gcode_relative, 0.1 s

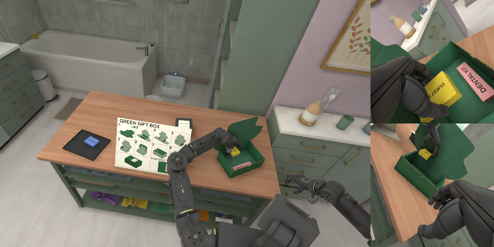R 428 -235 173, 11 8 -99, 80 58 14, 40, tips 13 13 104, 18 66 106, 3 66 105, -10 66 102, -23 68 92. L 635 39 132, 8 -12 -99, -55 82 -14, 46, tips 13 -6 105, 18 -64 105, 4 -64 106, -11 -65 102, -23 -60 92. Base. Camera -179 261 1074, 71 8 -70, 18 -98 8

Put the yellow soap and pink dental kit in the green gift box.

T1 G91 G1 X0.0 Y0.0 Z0.0 A0.0 B0.0 C0.0 S40.2
T2 G91 G1 X0.2 Y-2.0 Z-11.0 A2.2 B1.5 C0.5 S30.8
